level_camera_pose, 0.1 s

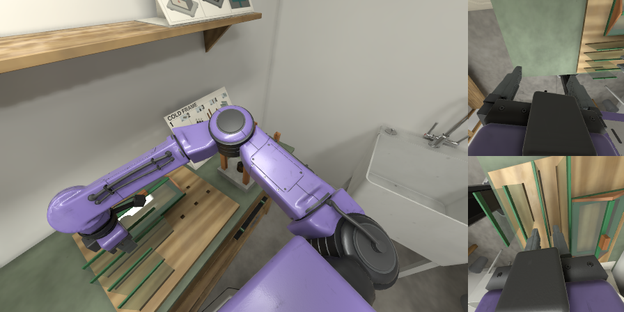R -301 509 153, 0 100 0, -79 0 61, 28. L -562 306 -65, 0 100 0, 80 0 60, 94. Base. Head -37 46. Camera 686, 0 72 70, 100 0 0
R425627288500600500421500561028 L359576234500600500580500560094 B500500500 E500500

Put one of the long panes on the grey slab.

R424635289
